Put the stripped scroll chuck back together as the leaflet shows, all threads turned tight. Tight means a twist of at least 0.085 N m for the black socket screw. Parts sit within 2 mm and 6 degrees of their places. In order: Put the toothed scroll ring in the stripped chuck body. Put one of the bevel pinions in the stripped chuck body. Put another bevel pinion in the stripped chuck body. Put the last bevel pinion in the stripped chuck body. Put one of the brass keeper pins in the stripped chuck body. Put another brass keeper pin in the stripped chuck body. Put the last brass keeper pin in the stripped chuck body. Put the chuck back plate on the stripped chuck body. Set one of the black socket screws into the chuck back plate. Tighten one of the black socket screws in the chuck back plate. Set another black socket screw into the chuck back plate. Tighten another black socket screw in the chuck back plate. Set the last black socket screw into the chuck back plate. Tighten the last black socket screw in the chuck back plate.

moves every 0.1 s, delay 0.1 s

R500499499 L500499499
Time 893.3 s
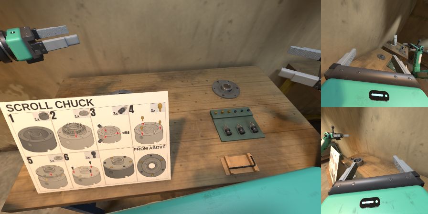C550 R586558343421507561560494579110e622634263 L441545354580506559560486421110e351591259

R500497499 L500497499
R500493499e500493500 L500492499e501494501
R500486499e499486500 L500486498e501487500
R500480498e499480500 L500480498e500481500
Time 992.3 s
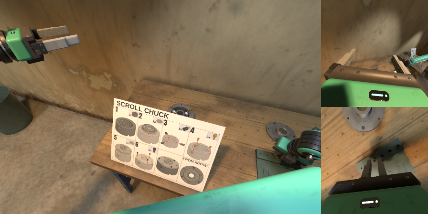C550 R631661318520595524576500435019e660547248 L441545354580507559560486421110e350591259

R501511501
R501509501
R500505500
hold
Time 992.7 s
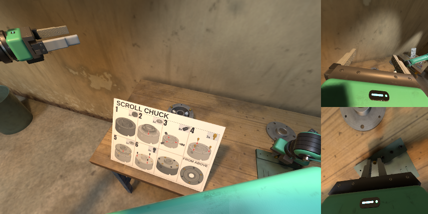C550 R632666319520595524576500435019e660549251 L441545354580507559560486421110e350591259

R500499499500500499481
hold
R499499500500500500500
hold
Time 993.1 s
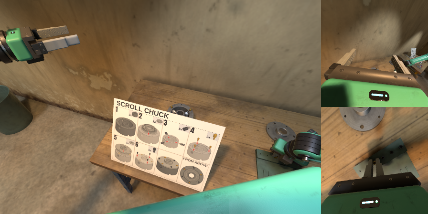C550 R632666319521595524576500435009e660549252 L441545354580507559560486421110e350591259

hold
R500499499
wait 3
R500496499
R499492499
R499485500500499500500
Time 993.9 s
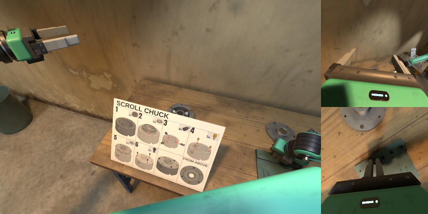C550 R632666319520595524576500435009e660549252 L441545354580507559560486421110e350591259

R496479502500497500500
R490474507499493500500
R483474514498489500500
R475478523497486501500
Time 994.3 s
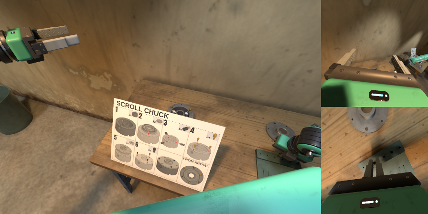C550 R630658321519595524580500439009e660546248 L441545354580507559560486421110e350591259

R469483530497484501500
R465488534497482501500
R462491535498481501500
R461493534498481501500
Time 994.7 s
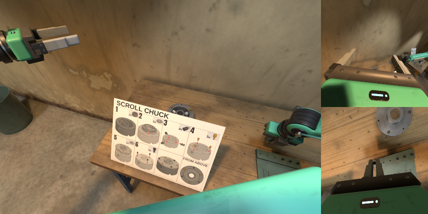C550 R618650333512596523591498459009e660550256 L441545354580507559560486421110e350591259

R460494533498482501500
R458495531499482501500
R455496528500481501500
R454496524500481501500
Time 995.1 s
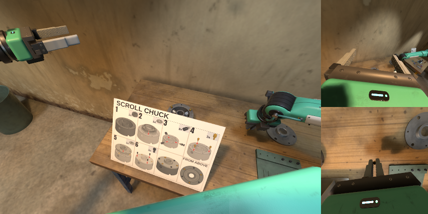C550 R603648346506597523598498482009e658559272 L441545354580507559560486421110e350591259

R452495520500482501500
R450494516500482501500
R449495511501481501500
R448495507501481502500
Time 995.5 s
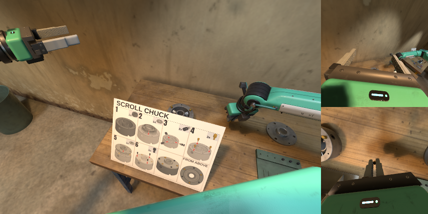C550 R580647357497597522599500513009e652567288 L441545354580507559560486421110e350591258

R447495503501482502500
R447496499502482501500
R447497497502481501500
R447497497502481502500
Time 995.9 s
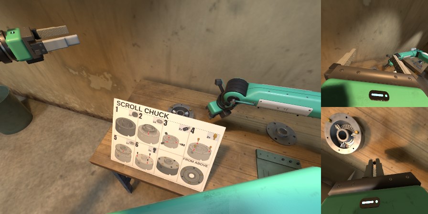C550 R561645359490597522593501537009e643574302 L441545354580507559560486421110e350591258

R448499497502482502500
R452502497503483501500
R458504498503485501500
R469506499503489501500
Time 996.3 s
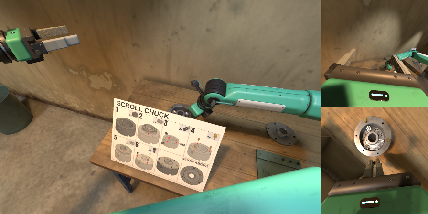C550 R536645358482596521578501563009e632580314 L441545354580507559560486421110e351591258

R480507500502493501500
R490505500501496501500
R496503500500497501500
hold
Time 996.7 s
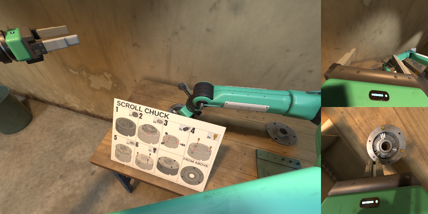C550 R526648358478595521570500572009e626584319 L441545354580507559560486421110e351591258

hold
R500499499
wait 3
R500500500
R498501501
R497503502
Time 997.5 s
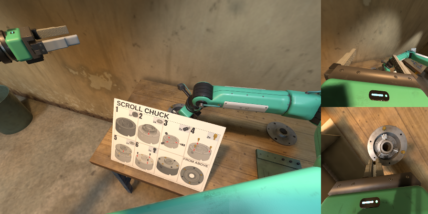C550 R525649359477595521568500573009e626585319 L441545354580507559560486421110e351591258

R497503502
R497503501
R497503501
R497503501
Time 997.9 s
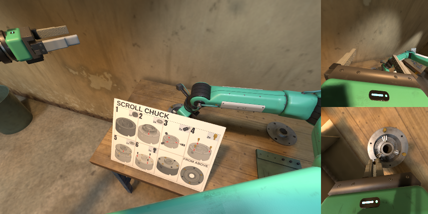C550 R524650360477595521569500573009e625586320 L441545354580507559560486421110e351591258

R498504500
R500505500
R501505499
R501504499
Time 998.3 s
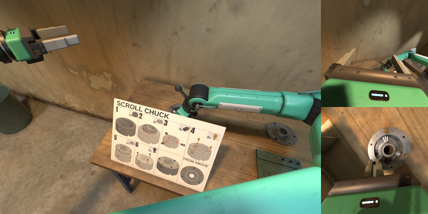C550 R523652360478595521568500573009e623587320 L441545354580507559560486421110e351591258

R500504499
R500505499
R500505499
R500505499
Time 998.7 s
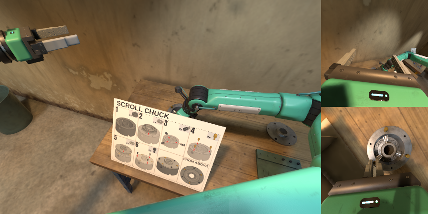C550 R523655360478595521568500573009e623588320 L441545354580507559560486421110e351591258

R500505499
R500503499
R500499499
hold
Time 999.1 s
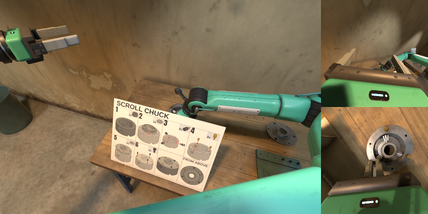C550 R523656361477595521568500573009e623589320 L441545354580506559560486421110e351591258

hold
hold
hold
R500499499500500500510
hold
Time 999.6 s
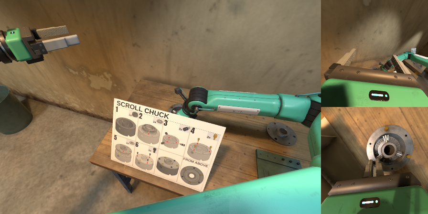C550 R523656360478595521568500573009e623588320 L441545354580507559560486421110e351591258

hold
hold
hold
R501497499
R502493499500500500503
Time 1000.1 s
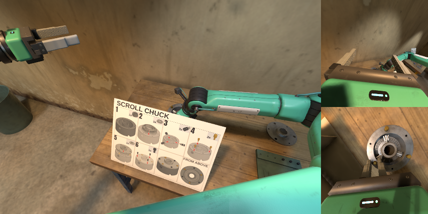C550 R523656360478595521568500573019e623588320 L441545354580507559560486421110e351591258

R504488499500501500500
R509485498500502500510
R519485497500503500500
R531487496500505500512
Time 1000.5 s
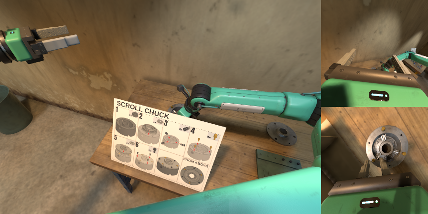C550 R526651360478595521570500572032e625586319 L441545354580506559560486421110e351591258

R542491495500506500500
R549495494500507500508
R553499494499507499500
R554501494499508499507
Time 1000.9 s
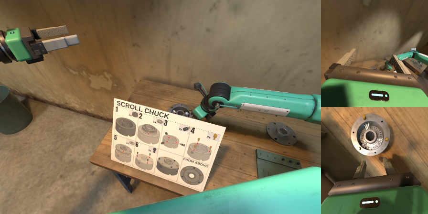C550 R544648358480595523576500565052e637581309 L441545354580506559560486421110e351591258

R554501494500508500500
R554502494500508500507
R554503494500508500500
R554503493500508500507
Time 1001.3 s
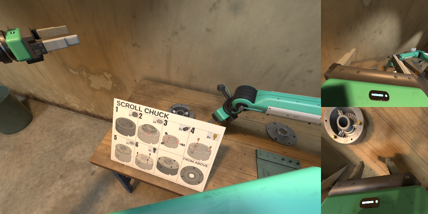C550 R567649356483595524583500555066e649573293 L441545354580506559560486421110e351591258

R554502494500508499500
R553503494499508499503
R553503494500507500500
R554503493500507500500
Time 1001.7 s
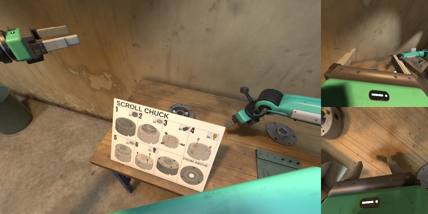C550 R588650354486596526589500546076e656563278 L441545354580507559560486421110e350591258

R554502493500508500500
R554502494500508500500
R553502494501508500500
R553503494501508500500
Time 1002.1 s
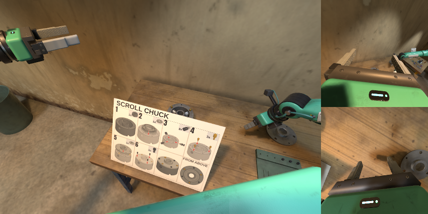C550 R614652352489596527594500535076e659555266 L441545354580507559560486421110e350591259

R553503494500508499500
R553504495500508499500
R553505495501508500500
R552507496501507500500
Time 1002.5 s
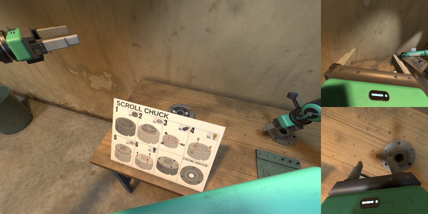C550 R637654349493595529597500524076e660549260 L441545354580507559560486421110e350591259

R547509498501507500500
R539511500501506500500
R528511502501505500500
R517510502500504500500
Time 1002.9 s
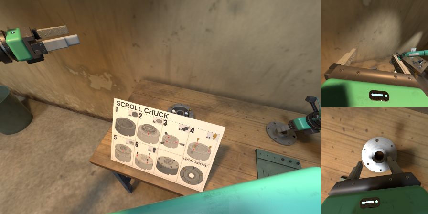C550 R656659349495595531599500515076e660548259 L441545354580507559560486421110e350591259

R508507502
R502503501
hold
hold
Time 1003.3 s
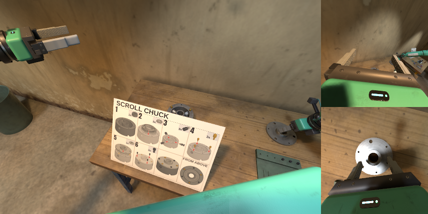C550 R659662350496595531599500512076e659550261 L441545354580507559560486421110e350591258

hold
R500499499
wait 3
R499499499
R498501500
R498504501
R497509503
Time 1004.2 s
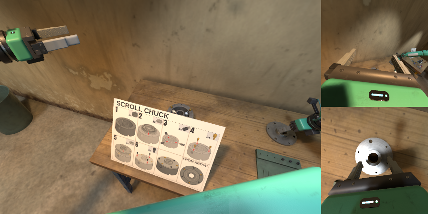C550 R659662350496595531599500512076e660550261 L441545354580507559560486421110e350591259

R497512504
R498513505
R499511505
R499507503
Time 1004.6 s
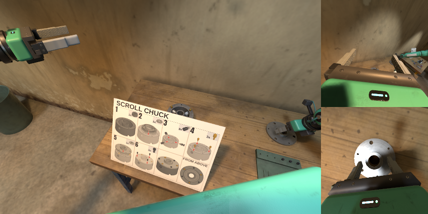C550 R658667352496595531599500512076e659553265 L441545354580507559560486421110e350591258

R499503501500500499460
R499500500500500499460
R499499499501500500460
R500498499501500500490
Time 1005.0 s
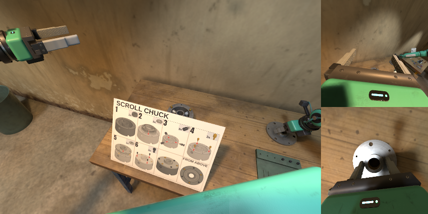C550 R658670354496595530599500512056e659555266 L441545354580507559560486421110e350591258

R500498499500500500490
R500498499500500500490
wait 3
R500495499
R499490499
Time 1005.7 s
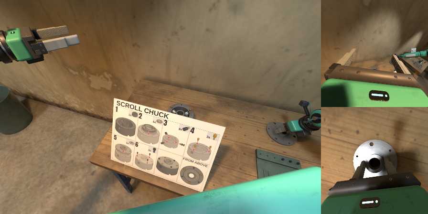C550 R658670353496595531599500512056e659555266 L441545354580507559560486421110e350591258

R498481499
R493472500500498500500
R484464499500496500500
R472465499500494500500
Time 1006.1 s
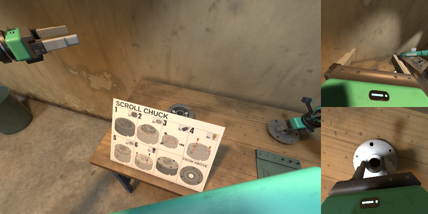C550 R656663353496595530599500514056e659553264 L441545354580507559560486421110e350591258

R460471500500492499500
R450478502500491500500
R445483502500491500500
R444486502500490500500
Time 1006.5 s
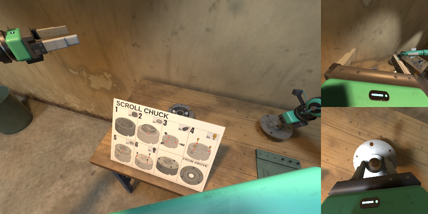C550 R639653354493596529597500525056e659549261 L441545354580507559560486421110e350591258

R443488501500490500500
R442489501500490501500
R443490501500490501500
R443489502500490500500
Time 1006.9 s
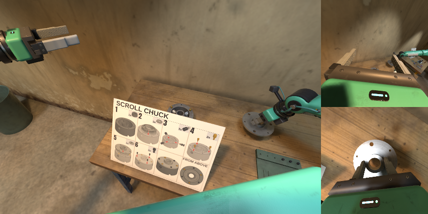C550 R618650355490596527593500537056e659553266 L441545354580507559560486421110e350591258

R443489502500490500500
R442489501501490501500
R443490501501490501500
R444490501500490500500
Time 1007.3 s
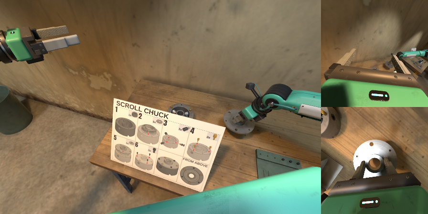C550 R594647357485596525586500550056e657562275 L441545354580507559560486421110e350591258

R443490501500490501500
R443490502501490501500
R444491502501490501500
R445492502501491501500
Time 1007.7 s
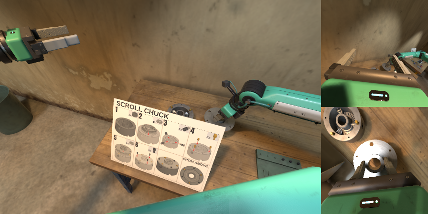C550 R567645358481596522577500564056e651573288 L441545354580507559560486421110e350591258

R448496502501491501500
R454499502501492501500
R466502502501494501500
R478502502501496501500
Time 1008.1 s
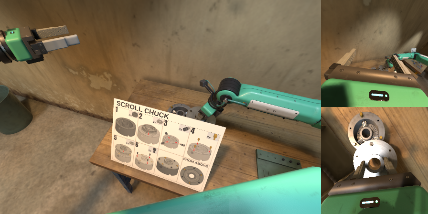C550 R546645360477595521568500573056e641584301 L441545354580507559560486421110e351591258

R489502501501497500500
R496500499
hold
R500496499
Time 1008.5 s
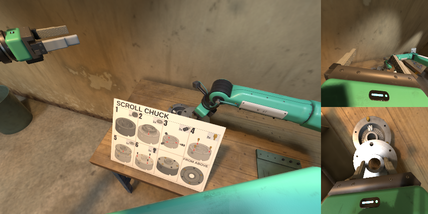C550 R541647361477595521566500575056e637588305 L441545354580507559560486421110e350591258

hold
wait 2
R499496499
R497496501
R493496504
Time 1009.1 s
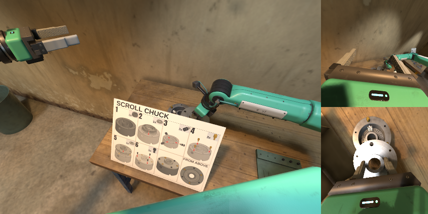C550 R541647361477595521566500575056e636588305 L441545354580507559560486421110e350591258

R487496510
R482497516
R478497518
R478497518500500500500
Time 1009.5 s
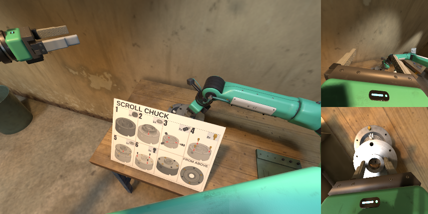C550 R535648367477595520566500575056e631591310 L441545354580507559560486421110e350591258

R479497517
R482496514
R489496508
R495496504
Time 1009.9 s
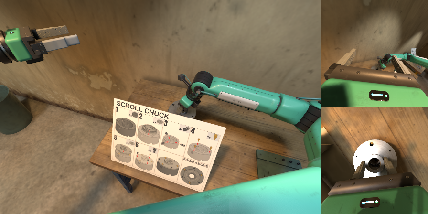C550 R527648374477595520566500575056e622594317 L441545354580507559560486421110e351591258

R499496501
hold
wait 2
R500497498
R500500498
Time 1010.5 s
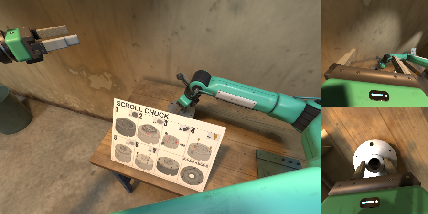C550 R526648375477595520566500575056e621595318 L441545354580507559560486421110e351591258

R500502498
R501502498
R501501498
R500501498
